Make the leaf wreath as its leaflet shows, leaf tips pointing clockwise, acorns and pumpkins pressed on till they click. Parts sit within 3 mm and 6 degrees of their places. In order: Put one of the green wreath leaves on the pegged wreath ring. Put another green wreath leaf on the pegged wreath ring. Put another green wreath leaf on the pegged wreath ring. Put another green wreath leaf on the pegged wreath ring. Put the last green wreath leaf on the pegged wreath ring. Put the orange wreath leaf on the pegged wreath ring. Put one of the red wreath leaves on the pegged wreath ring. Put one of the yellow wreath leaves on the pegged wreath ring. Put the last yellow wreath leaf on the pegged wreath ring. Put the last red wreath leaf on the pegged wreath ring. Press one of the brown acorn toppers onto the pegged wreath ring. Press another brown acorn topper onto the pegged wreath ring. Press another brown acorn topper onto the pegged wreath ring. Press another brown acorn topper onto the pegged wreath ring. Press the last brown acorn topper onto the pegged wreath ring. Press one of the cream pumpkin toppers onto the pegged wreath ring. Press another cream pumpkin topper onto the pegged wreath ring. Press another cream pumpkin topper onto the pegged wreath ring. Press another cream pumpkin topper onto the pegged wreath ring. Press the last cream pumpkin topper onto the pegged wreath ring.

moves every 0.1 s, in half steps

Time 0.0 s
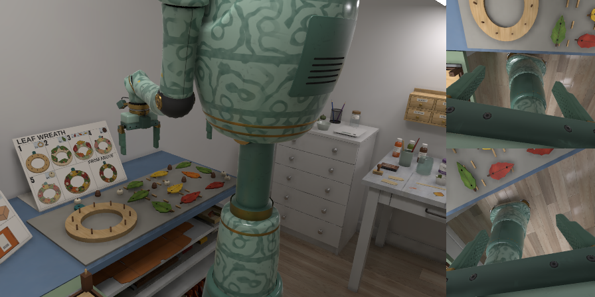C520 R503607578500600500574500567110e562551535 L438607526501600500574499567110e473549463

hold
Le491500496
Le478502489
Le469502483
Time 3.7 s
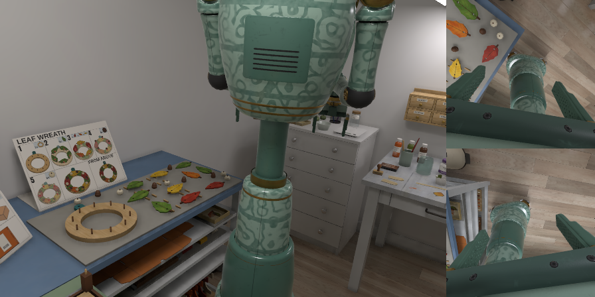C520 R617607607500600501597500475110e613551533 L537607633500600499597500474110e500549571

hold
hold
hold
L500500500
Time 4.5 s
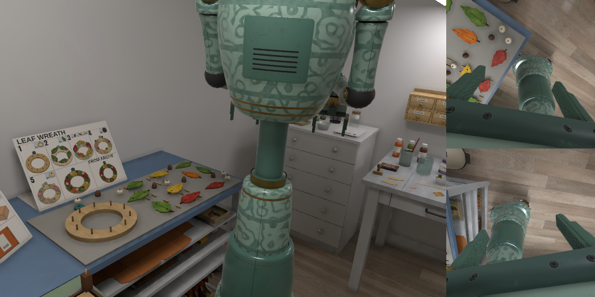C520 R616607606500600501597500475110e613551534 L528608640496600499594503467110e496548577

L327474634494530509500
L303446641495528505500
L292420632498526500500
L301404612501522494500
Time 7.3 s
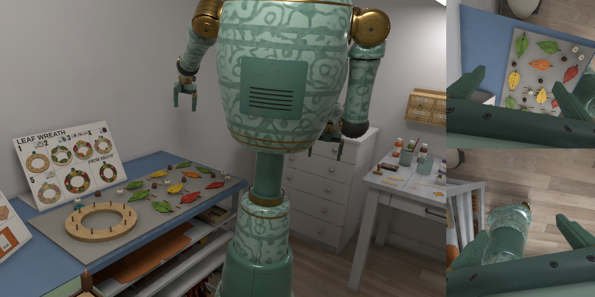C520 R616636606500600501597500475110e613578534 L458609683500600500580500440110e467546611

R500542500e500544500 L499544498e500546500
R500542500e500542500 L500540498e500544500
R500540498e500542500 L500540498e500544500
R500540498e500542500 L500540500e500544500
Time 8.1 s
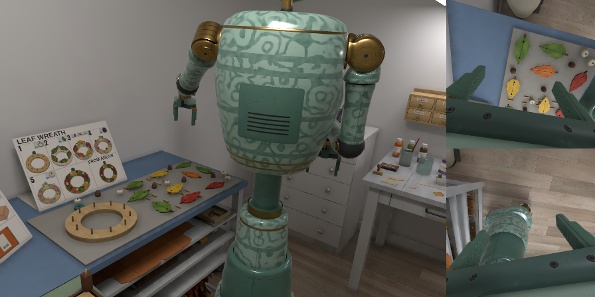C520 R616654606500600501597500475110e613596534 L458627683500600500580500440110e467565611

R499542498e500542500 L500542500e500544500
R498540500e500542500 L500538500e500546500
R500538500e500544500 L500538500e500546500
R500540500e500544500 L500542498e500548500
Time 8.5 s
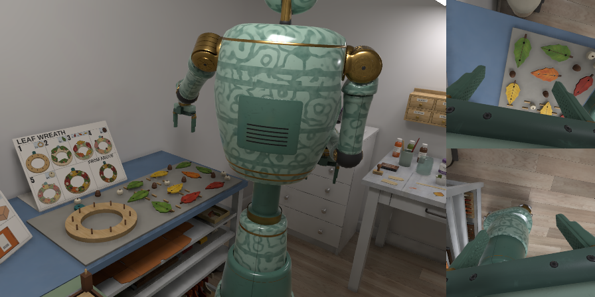C520 R616662606500600501597500475110e613605534 L458636683500600500580500440110e467574611

R500544498e500544500 L500544500e500546500
R500544500e500544500 L500542500e500546500
R500542500e500544500 L500542500e500548500
R500540500e500544500 L500540498e500548500
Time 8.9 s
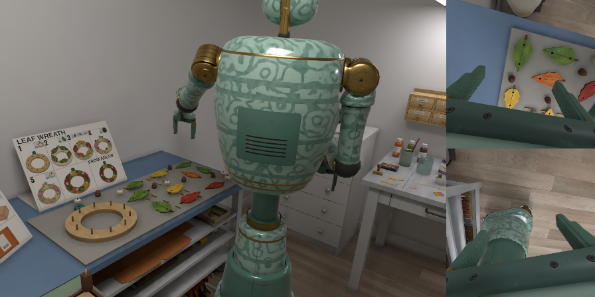C520 R616671606500600501597500475110e613614534 L458645683500600500580500440110e467584611

R500540498e500544500 L500540498e500548500
R500540498e500544500 L500540500e500548500
R500542500e500544502 L500542500e500548500
R500542500e500544502 L500542498e500548500
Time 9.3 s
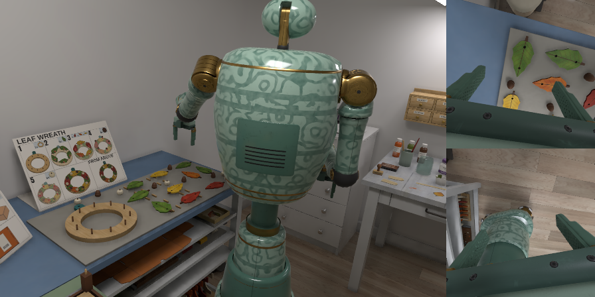C520 R616680606500600500597500475110e613623533 L458654683500600500580500440110e467594611

R500542500e500542502 L500542498e500548500
R500540500e500542500 L500540500e500548500
R500536500e500544500 L500536500e500548500
R500528500e498544500 L500528500e500550500
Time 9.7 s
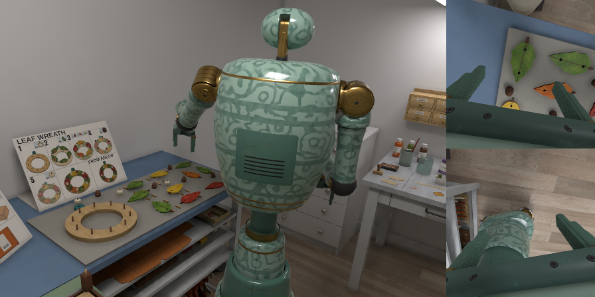C520 R616688606500600501597500475110e613632534 L458662683500600500580500440110e467604611

R500522498e496536501 L500520500e500540500
R500514500e498520501 L500514498e500524500
Le500508500
hold
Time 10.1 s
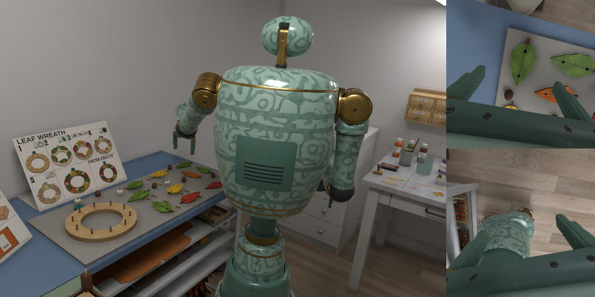C520 R616692607500600501597500475110e613637534 L458665683500600500580500440110e467610611

L500500500
L500500500
hold
L500502498
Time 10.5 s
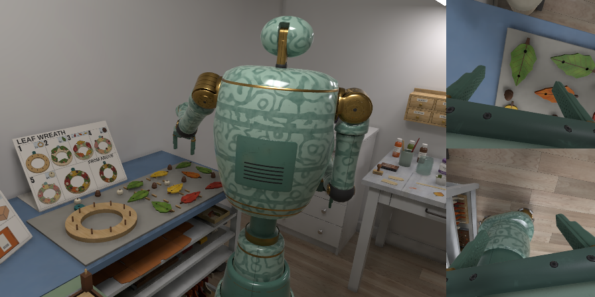C520 R616692607500600501597500475110e613637534 L458665683500600500580500440110e467610611

L500512498
L502528499500502500500
L502542499
L504550499498502500460
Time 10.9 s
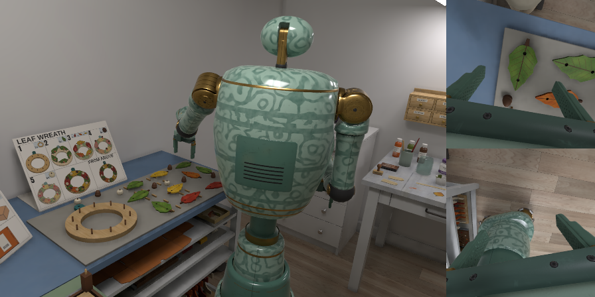C520 R616692606500600501597500475110e613637534 L458672682500600500579500439108e467610611

L502544499498500500460
L502532500500500500472
L500518500
hold
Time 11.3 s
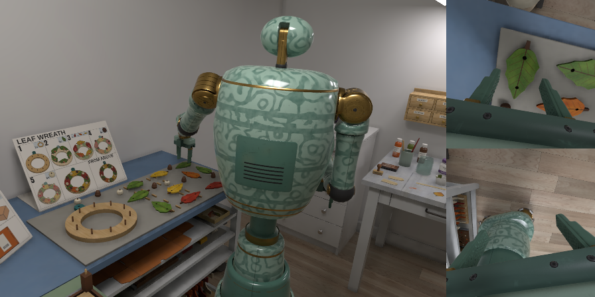C520 R616692606500600501597500475110e613637534 L458678682500600499579499439065e468609613

hold
L500516498
L500530498
L500532500
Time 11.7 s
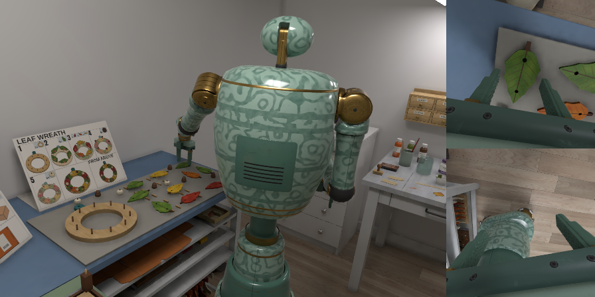C520 R616692606500600501597500475110e613637534 L458682682500600499579499439065e469608614

L500524500
L500514498
hold
hold
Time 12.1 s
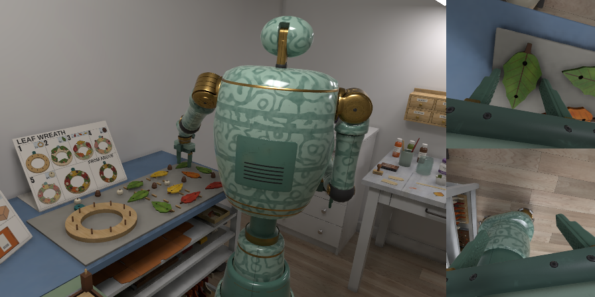C520 R616692606500600501597500475110e613637534 L458684682500600499579499439065e470607615

L500500500500500500460
L500500500500500500460
L500500500500500500460
L500500500500500500490
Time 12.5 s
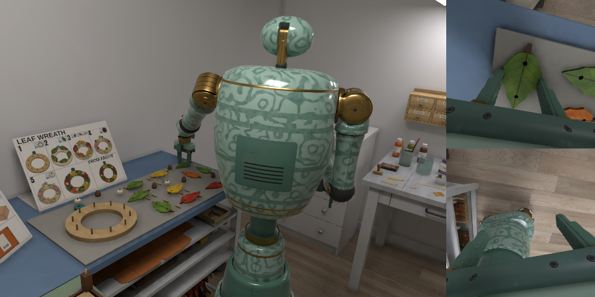C520 R616692606500600501597500475110e613637534 L458685682500600499579499439054e470606615

L500500500500500500490
L500500500500500500490
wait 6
L500478498
L497454493
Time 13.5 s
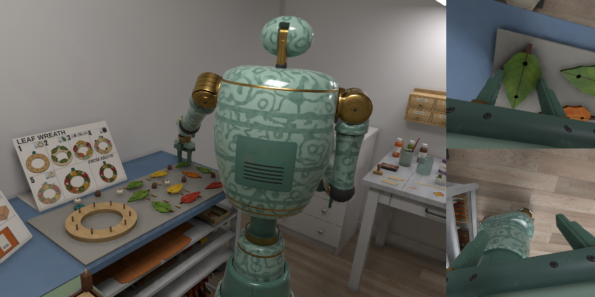C520 R616692607500600501597500475110e613637534 L459682682500600499579500439054e469607614

L486434474500492498500
L473428450500482498500
L457444422500474500500
L448468406498472501500
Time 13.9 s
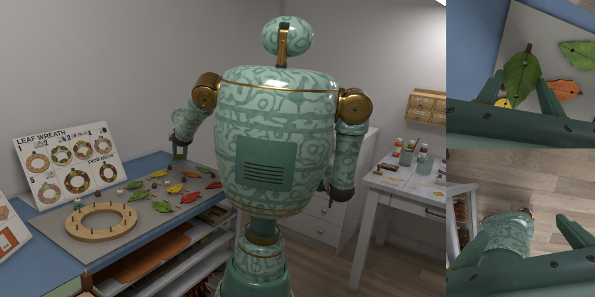C520 R616692606500600501597500475110e613637534 L452669671500600501587500450054e463617601

L446488397498472500500
L447496395498470500500
L449500392498470500500
L454500391496470499500
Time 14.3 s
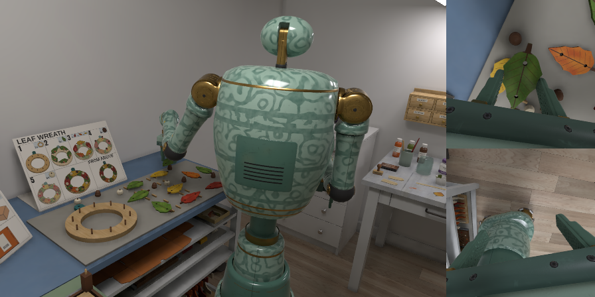C520 R616692606500600501597500475110e613637534 L442668649500600501595500469054e458626582

L456500391496470499500
L456502391498470501500e500520414
L460502390498470501500
L462502388498470500500
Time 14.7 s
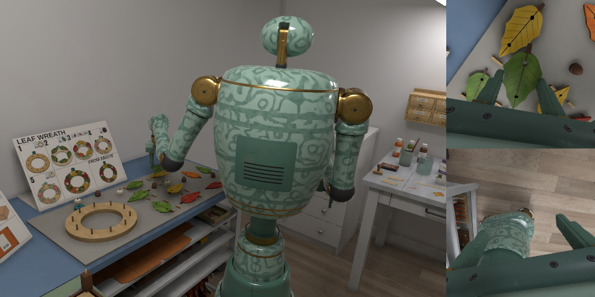C520 R616692606500600501597500475110e613637534 L433668627500600500600500490054e457630564

L463500387498472500500
L465500387498472500500e514504413
L469500386498470500500e522502417
L471502386498470500500e524496417
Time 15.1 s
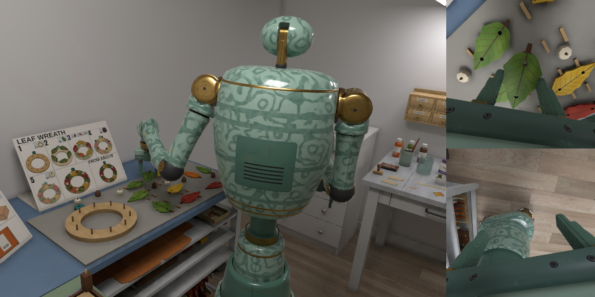C520 R616692606500600501597500475110e613637534 L426668604501600500599499511054e460631545

L474502385498470500500e525492418
L475502385498470500500e530490423
L479500386500470500500e536488426
L479500386500472500500e537486431
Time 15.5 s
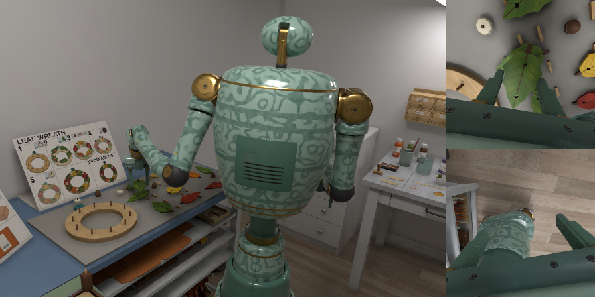C520 R616692606500600501597500475110e613637534 L421668580501600500595499532054e466629529

L482500385498472501500e539484437
L486502386498472501500e540482442
L488504386498470500500e543482448
L490506393500472500500e541484458
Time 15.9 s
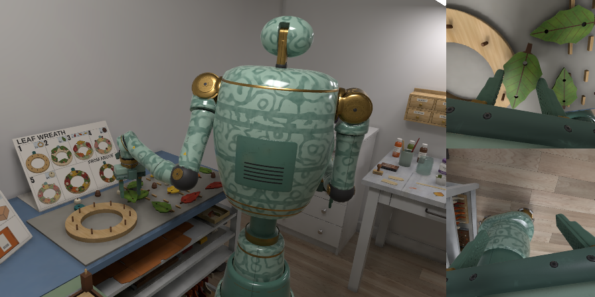C520 R616692606500600501597500475110e613637534 L418669556501600500586500551054e475625517

L494514421500482500500e535490473
L497520450500490500500e523498489
L497514477
hold
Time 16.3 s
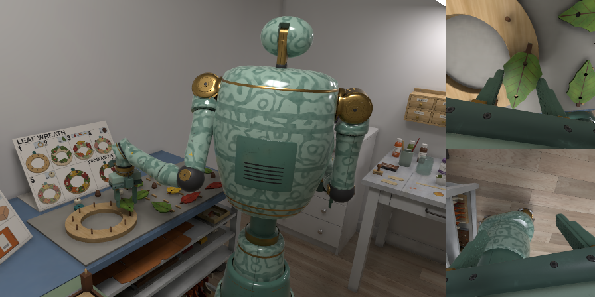C520 R616692606500600501597500475110e613637534 L418672547501600500582499557054e480624513

L500500500
hold
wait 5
L500502502498500500500
L501506502
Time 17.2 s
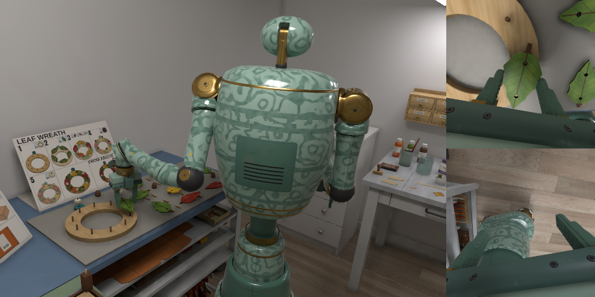C520 R616692606500600501597500475110e613637534 L418672548501600499582500557054e480624513

L502510500
L502512500
L500512500
L500512500
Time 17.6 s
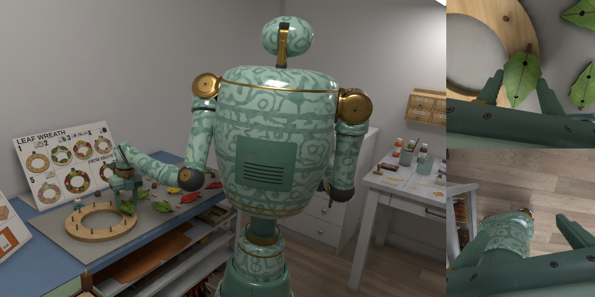C520 R616692606500600501597500475110e613637534 L418675548501600499582500557054e480625514

L500520500
L500528500
L500524500
L500514500
